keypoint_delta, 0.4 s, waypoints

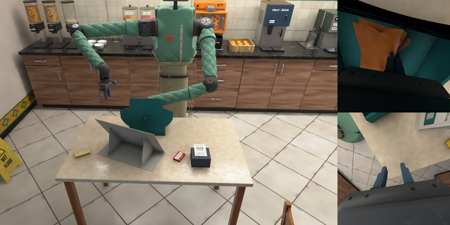R -449 872 1593, 0 100 0, -21 0 -98, 36. L -178 1108 1540, 0 100 0, -100 0 3, 3. Base. Camera 1136, 0 54 84, 100 -1 0

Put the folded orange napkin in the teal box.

R500500500507500536493500465 L500500500481501500519501499 B500500500
